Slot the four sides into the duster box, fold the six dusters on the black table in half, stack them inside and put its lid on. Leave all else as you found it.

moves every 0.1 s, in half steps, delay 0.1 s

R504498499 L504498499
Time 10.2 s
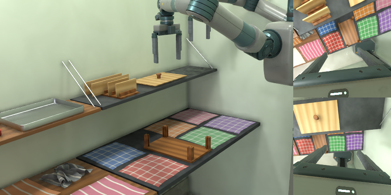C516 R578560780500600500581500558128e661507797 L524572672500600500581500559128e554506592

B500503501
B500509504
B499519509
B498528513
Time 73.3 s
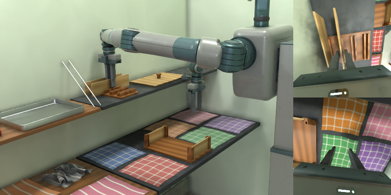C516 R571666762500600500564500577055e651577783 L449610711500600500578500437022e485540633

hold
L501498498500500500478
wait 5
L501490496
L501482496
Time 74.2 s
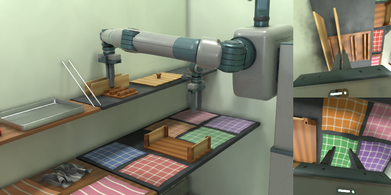C516 R571666761500600500564500577055e651577783 L449610711500600500578500437005e485540633

L501472496
L503470497
L503468497e510486514
L503468497e510484516
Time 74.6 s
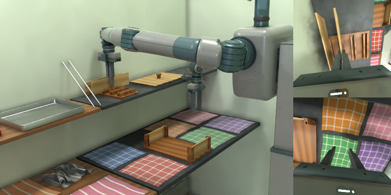C516 R571666761500600500564500577055e651577783 L449607711500600500578500437005e485538633

L503456495e511478512
L508446492500498500500e508474508
L536448478500490500500e495466474
L566460462500482500500
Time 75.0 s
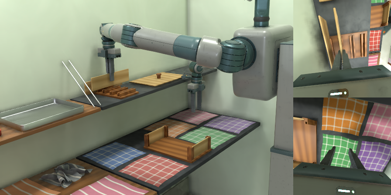C516 R571666762500600500564500577055e651577783 L449600711500600500578500437005e486533632

L595474446500474500500
L614486437499468498500
L623494433501466496500e476478417
L627498432499464496500e483478428
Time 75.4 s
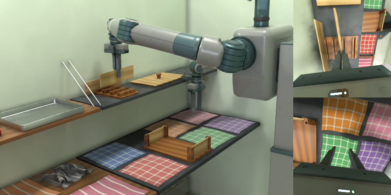C516 R571666761500600500564500577055e651577783 L463596704499600500586501449005e481528618

L627500432499464496500e489474435
L627500432499464498500
L625500434499464498500
L624504436499464498500
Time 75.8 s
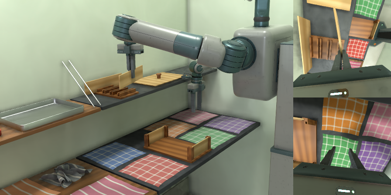C516 R571666761500600500564500577055e651577783 L483596694499600501594501466005e480523607

L620510444499462496500e500484477
L616518453499462496500e504484491
L609526465499460496500
L603536475499458498500
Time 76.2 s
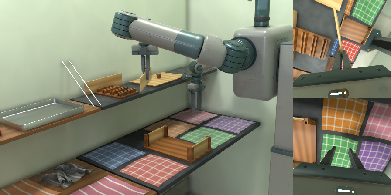C516 R571666761500600500564500577055e651577783 L501598686500600501599501486005e480520604

L596544487499456498500
L590552495499456498500
L583562507499454498500
L578568515499454498500
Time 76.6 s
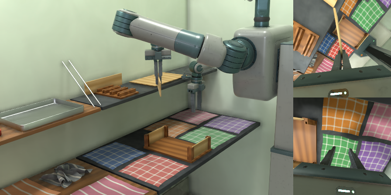C516 R571666761500600500564500577055e651577783 L515605685500600500600500509005e481521610

L575572519499452498500
L574574522500452500500e516524576
L574574522500452500500e521524581
L574574522502452499500
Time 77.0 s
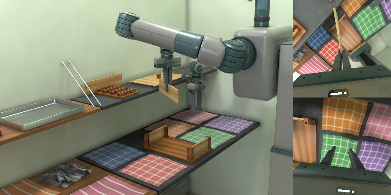C516 R571666762500600500564500577055e651577783 L527617688500600500594500534005e484524622

L574574522502452499500
L574574522502452499500
L570574523500454500500
L569576525500456500500
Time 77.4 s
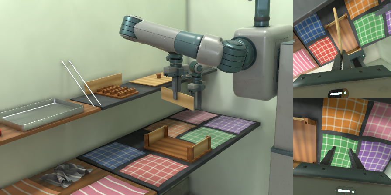C516 R571666762500600500564500577055e651577783 L538629692500600500582500557005e488530634

L564580533502462499500
L558588541502468499500e537566579
L550594549502478499500e541574578
L541600560502486499500e542580574
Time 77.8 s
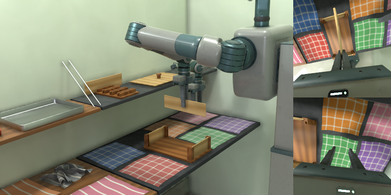C516 R571666762500600500564500577055e651577783 L548642698500600500568500573005e493539647

L534606566e543588567
L524608568e543592561
L509602566e540588549
L493590562e532578535
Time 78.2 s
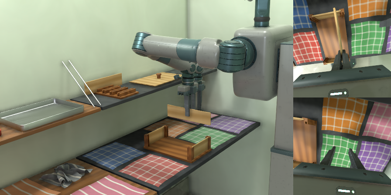C516 R571666762500600500564500577055e651577783 L553659709500600499565500576005e500553657

L482572550e523562523
L481554536
L485532521
hold
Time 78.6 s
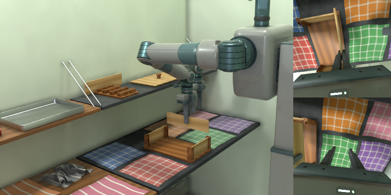C516 R571666762500600500564500577055e651577783 L551670716500600500565500576005e503561660

hold
hold
hold
L499498498
hold
